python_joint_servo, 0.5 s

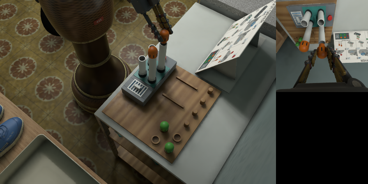R joints -5 -18 65 96 69 4 -75, 594 73 315, 57 12 -81, -21 98 0, 37. Torso joints 419. Camera 1053 -411 1067, -38 28 -88, 64 76 -3
arm.servo_j([-0.092, -0.317, 1.129, 1.680, 1.203, 0.075, -1.302])
arm.gripper.move(0.037)
torso.move(0.419)

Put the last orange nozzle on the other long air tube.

arm.servo_j([-0.094, -0.336, 1.168, 1.660, 1.209, 0.074, -1.306])
arm.gripper.move(0.028)
